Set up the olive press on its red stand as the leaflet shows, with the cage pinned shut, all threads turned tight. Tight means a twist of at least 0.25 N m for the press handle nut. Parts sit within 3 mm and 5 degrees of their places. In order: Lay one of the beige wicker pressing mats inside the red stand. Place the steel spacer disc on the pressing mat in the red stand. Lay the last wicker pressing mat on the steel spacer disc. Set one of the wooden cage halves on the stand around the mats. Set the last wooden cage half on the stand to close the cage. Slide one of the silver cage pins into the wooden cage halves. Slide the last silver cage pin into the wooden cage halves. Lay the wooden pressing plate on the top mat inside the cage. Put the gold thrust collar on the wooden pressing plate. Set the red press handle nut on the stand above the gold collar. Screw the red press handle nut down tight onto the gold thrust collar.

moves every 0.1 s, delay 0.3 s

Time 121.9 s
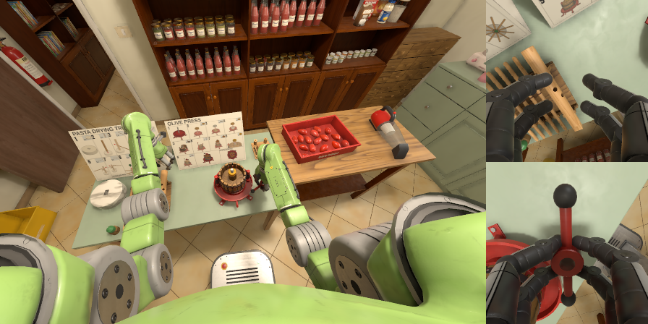C556 R520678343501600501569500428006t520490645i518513645m482513645r482487645e541615269 L405662359500600500595500469034t519525646i518475647m482475646r482525646e432612287 E495556

R452464510500477501500
R453478510500487500500
R459490509500495500500
R472500506
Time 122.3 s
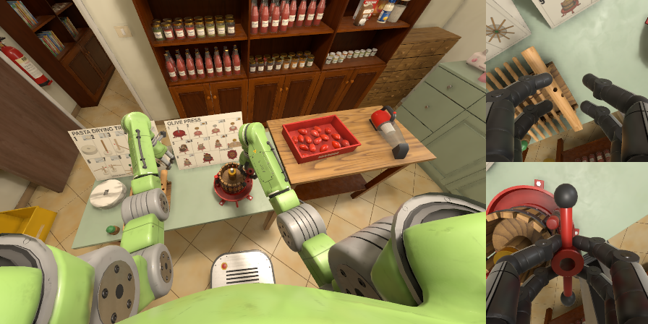C556 R502657347500600500594500467006t520490645i518513645m482512645r482487645e533607279 L405661359500600500595500469034t519525646i518475647m482475646r482525646e432612287 E495556

R485505502
R495505500
hold
hold
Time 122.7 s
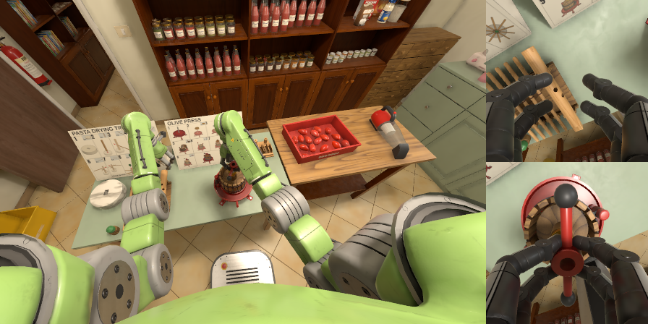C556 R487654350501600500597498475006t520490645i518513645m482512645r482487645e526604285 L405662358500600500595500469034t519525646i518475647m482475646r482525646e432612287 E495556

hold
R501500499
hold
hold
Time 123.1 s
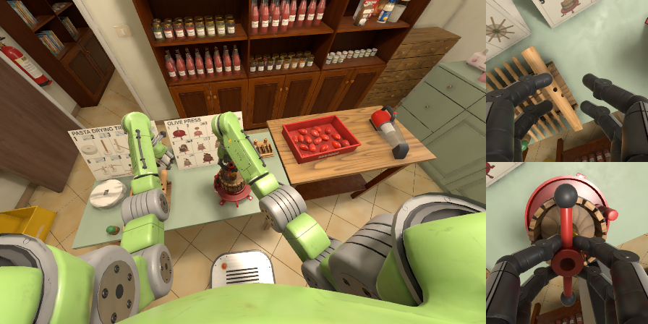C556 R485655351501600500597499475006t520490645i518513645m482512645r482487645e525605285 L405661358500600500595500469034t519525646i518475647m482475646r482525646e432612287 E495556

hold
hold
hold
hold
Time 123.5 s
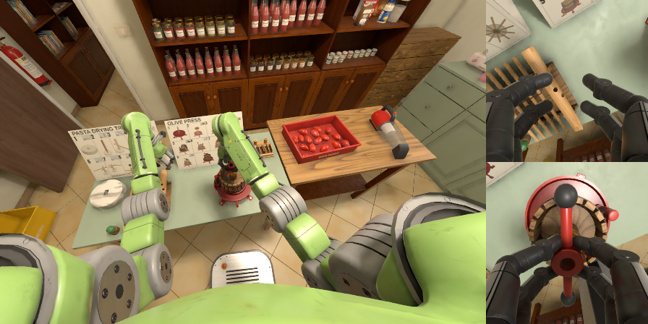C556 R486656351501600500597499474006t520490645i518513645m482512645r482487645e526605285 L405662358500600500595500469034t519525646i518475647m482475646r482525646e432612287 E495556

R502498498
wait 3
R502503499500500501500
R503506499
R502507499
